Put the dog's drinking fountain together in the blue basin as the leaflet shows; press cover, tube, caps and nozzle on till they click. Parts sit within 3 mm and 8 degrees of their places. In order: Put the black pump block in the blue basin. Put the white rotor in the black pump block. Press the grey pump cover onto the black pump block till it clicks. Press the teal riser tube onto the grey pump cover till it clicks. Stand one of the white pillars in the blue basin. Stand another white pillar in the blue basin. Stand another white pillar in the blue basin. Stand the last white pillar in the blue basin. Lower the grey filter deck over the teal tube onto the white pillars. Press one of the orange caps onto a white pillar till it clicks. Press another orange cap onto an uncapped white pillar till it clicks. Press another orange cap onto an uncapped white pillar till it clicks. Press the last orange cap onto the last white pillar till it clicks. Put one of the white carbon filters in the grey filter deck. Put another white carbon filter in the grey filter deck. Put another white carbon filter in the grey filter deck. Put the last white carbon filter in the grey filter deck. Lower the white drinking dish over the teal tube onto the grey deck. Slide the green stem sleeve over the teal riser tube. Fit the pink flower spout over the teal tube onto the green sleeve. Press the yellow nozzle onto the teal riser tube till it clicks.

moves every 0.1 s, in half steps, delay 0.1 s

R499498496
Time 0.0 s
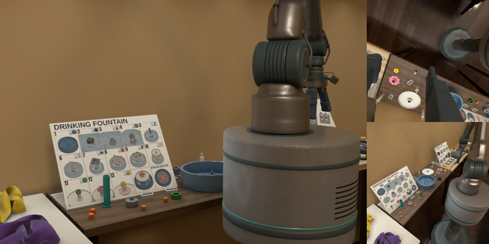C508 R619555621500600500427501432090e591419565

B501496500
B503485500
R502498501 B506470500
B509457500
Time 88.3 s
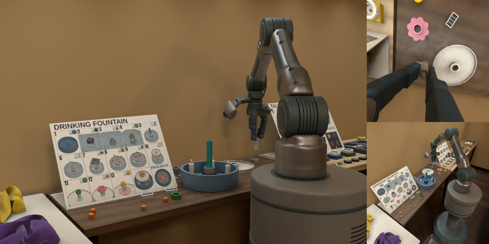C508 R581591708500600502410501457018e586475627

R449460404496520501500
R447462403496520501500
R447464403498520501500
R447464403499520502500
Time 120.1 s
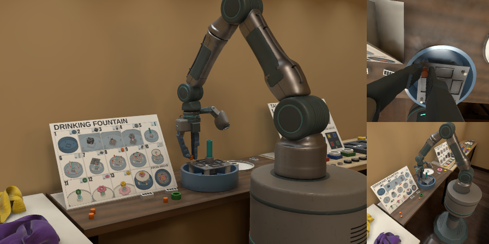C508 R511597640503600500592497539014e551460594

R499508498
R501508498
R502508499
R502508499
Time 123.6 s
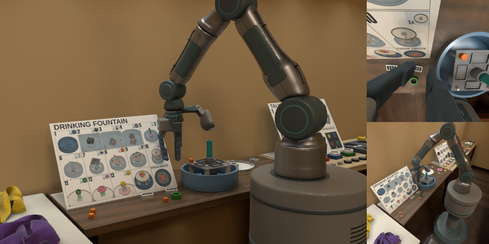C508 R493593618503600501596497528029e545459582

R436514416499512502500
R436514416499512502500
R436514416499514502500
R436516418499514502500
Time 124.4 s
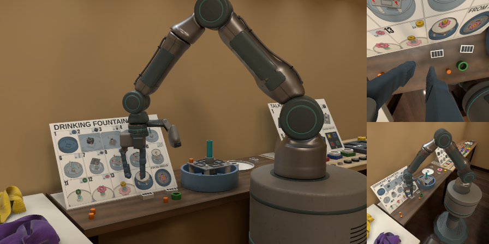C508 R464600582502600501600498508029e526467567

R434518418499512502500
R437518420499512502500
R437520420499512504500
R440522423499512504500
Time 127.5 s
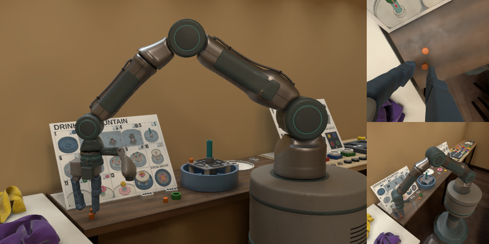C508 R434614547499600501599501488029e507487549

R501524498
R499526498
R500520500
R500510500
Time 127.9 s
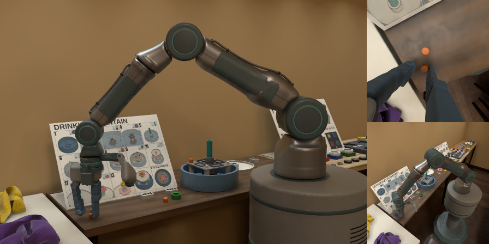C508 R434619546499600501599501488029e505490548

hold
hold
R502496499500500500471
hold
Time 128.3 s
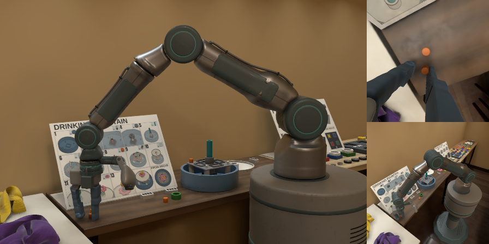C508 R434620546499600501599501488029e504491548

hold
hold
hold
hold
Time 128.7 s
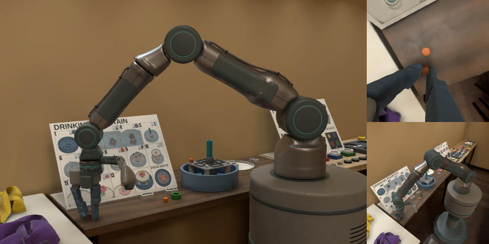C508 R433620546500600501599501488014e504491548

R505488503
R510476508
R526462518
R543454530
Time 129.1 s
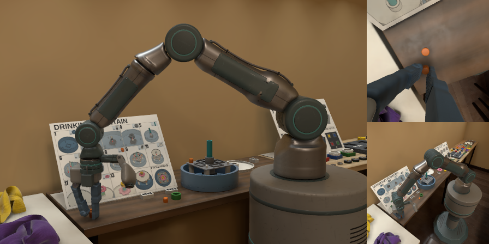C508 R434618547499600501599501488014e505489549

R560452544
R573456555500502500500
R581462561
R583468562
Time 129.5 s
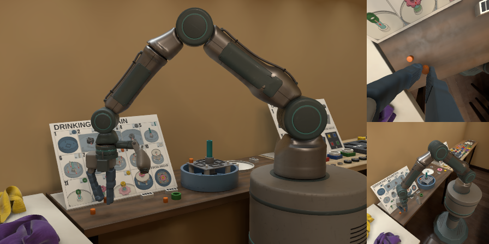C508 R446609556499600501599502487014e514477554

R584472564
R586472564501502498500
R586474564
R586476564
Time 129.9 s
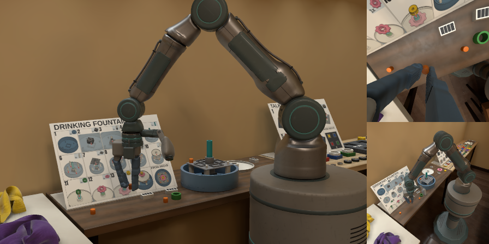C508 R463603569498600500599502487014e526466561

R586478566
R586478566501502498500
R586480564
R586480564
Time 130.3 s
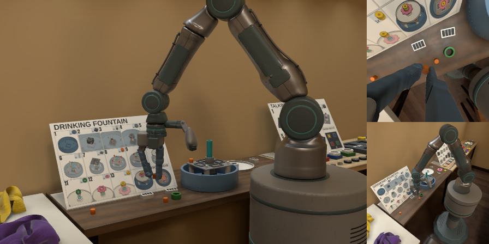C508 R482599583499600501599501486014e538459567

R586480566501502498500
R586480566
R584484566
R584486566
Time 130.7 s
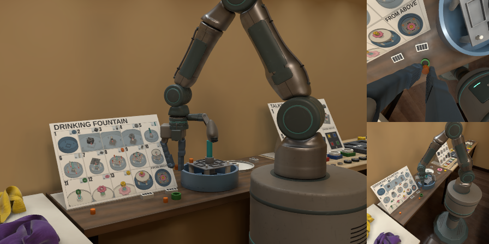C508 R500595597499600501599501485014e550453572

R581488563501502498500
R578492558
R565502551
R552510540
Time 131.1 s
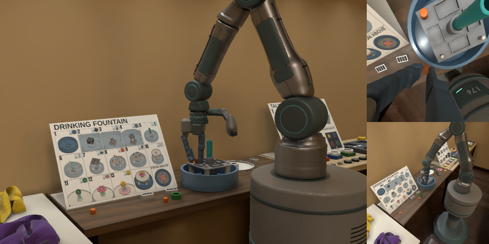C508 R517593610499600500599501484014e560451577

R532512525
R515508510
R505504503
hold
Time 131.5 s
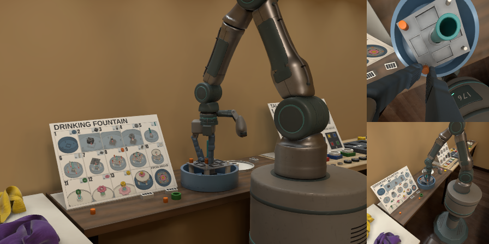C508 R525595616500600501599500484014e561451580

hold
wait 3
R499498498
hold
hold
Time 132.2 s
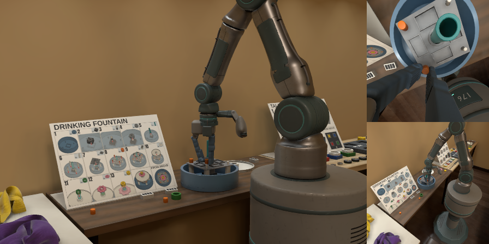C508 R525596616500600501599500484014e561451580

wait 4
R502500499
R502502499
R502504499502500499500
R502506499
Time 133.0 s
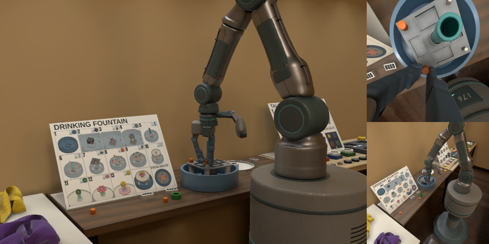C508 R524596617500600501599500484014e561451581

R501508498
R501508498
R502510499
R502510499
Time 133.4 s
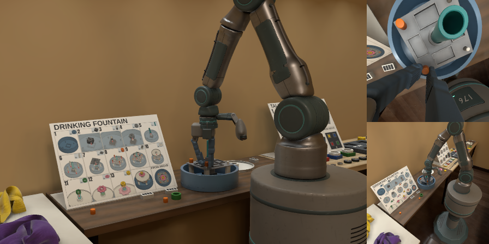C508 R525598616501600502599500484014e559452582

R502508499
R501508498
R501510498
R502514499
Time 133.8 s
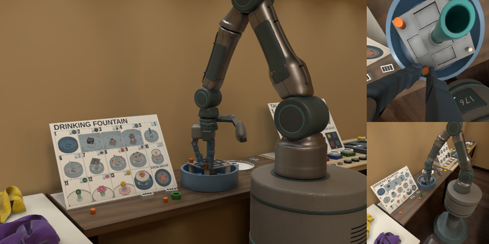C508 R524600616500600502599500484014e558453583

R502518499
R500498500500500500500
R502498499
hold
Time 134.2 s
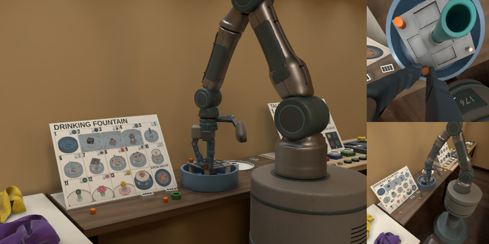C508 R524600617501600502599500484014e558453583

hold
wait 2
R502498499500500500510
hold
hold
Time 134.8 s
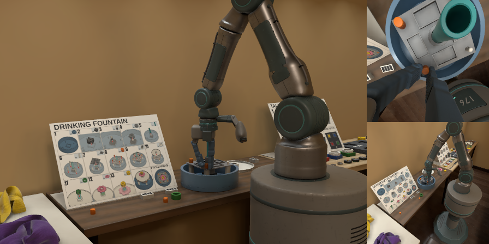C508 R524600617501600502599500484014e558453583

hold
R501500498
R501498498
hold
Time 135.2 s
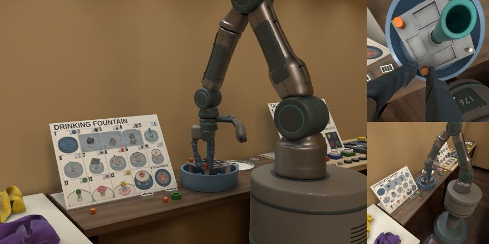C508 R524600617501600502599500484024e558453583

hold
R504496499
R504490499
R503476497
R499464496500502500505
R491466490500506500500
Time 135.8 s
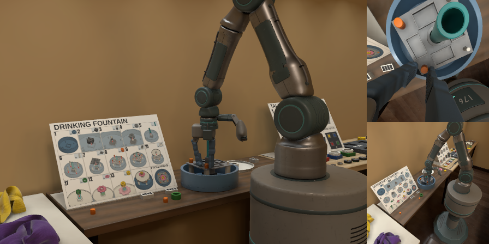C508 R525598616501600502599500484024e560452581

R480474480498510501500
R463490464498518501500
R449504450500528500500
R438520438500534500500
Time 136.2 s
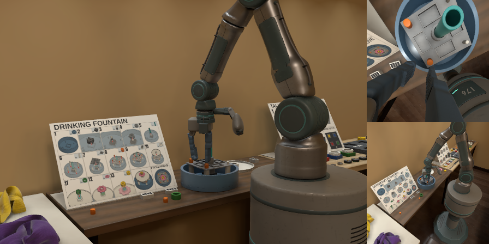C508 R520593612501600502597500476029e561450577

R430528432499536502500
R427534429497538503500
R429538428497538503500
R429542430499538502500
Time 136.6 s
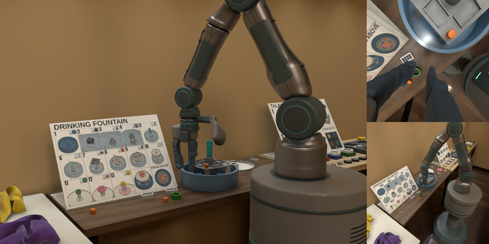C508 R506599598501600501587500451029e550454574

R435544435499536502500
R449546448499528502500
R463546462499520504500
R480534479497512505500
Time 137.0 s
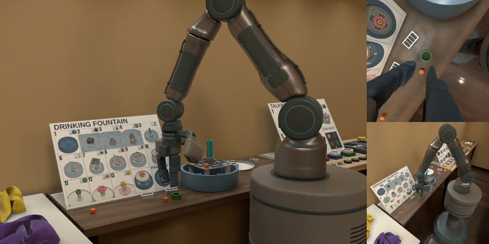C508 R492608585501600501572500431029e535461570

R492518492
hold
R502500499
R502498499500500500500
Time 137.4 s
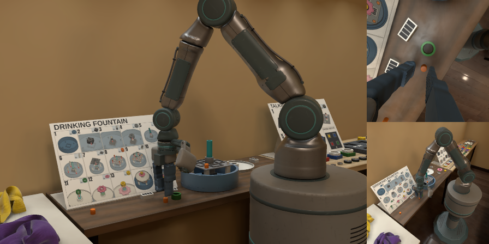C508 R488614582499600500568500427029e530464570

hold
hold
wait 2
R504498501
hold
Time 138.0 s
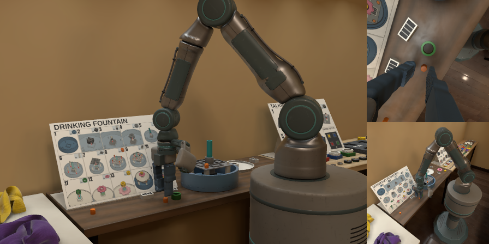C508 R488614582500600500568500427029e530465570

hold
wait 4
R501506498
R501514498
R499524498
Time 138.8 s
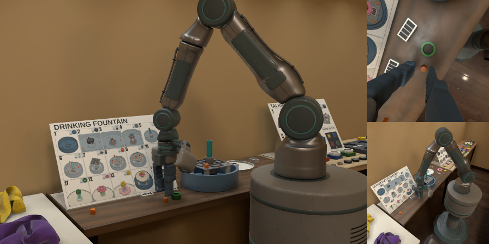C508 R489614582499600500568500427029e530465570

R501528502
R501520502
R501510502
hold
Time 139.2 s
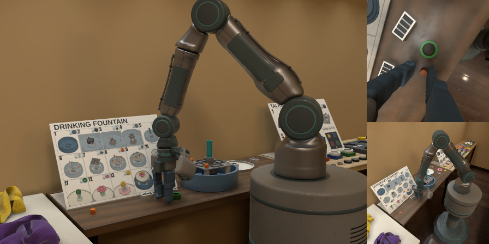C508 R488620582500600500568500427029e525469571

hold
R502498499500500500471
hold
hold
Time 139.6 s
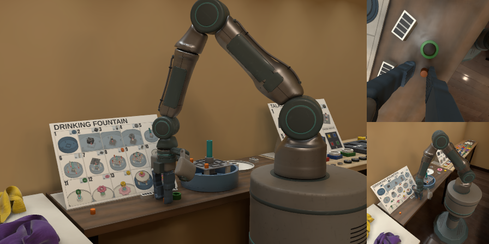C508 R488620582500600500568500427027e525469572

hold
hold
hold
R502486501
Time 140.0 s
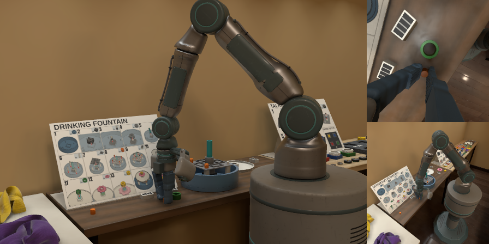C508 R488620582500600500568500427014e525469572

R503472505
R505454519
R506444536
R508438560
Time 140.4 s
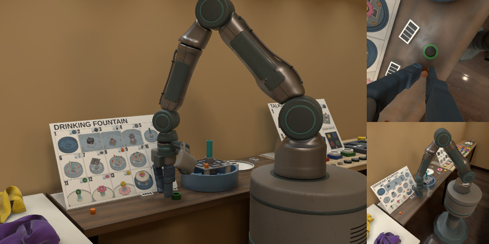C508 R488614585499600500568500427014e529466571

R513440577500502500500
R518446590
R522454596499502498500
R526462597
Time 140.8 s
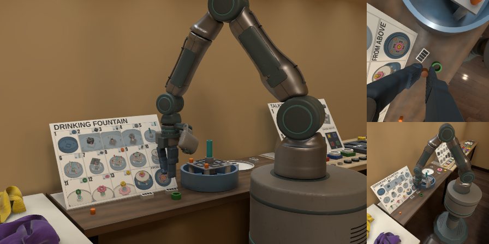C508 R491602602499600499568500426014e539460577

R534466596502502499500
R544470594502502499500
R550472592
R557476588499502498500
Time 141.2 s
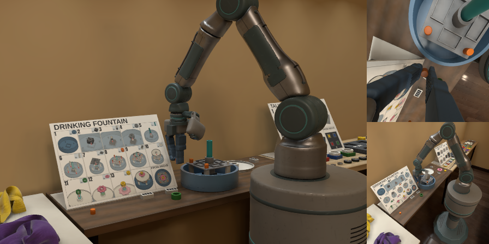C508 R499595623500600498567499426014e547459585

R564478584
R573480578502504499500
R581484569
R585492560501502498500
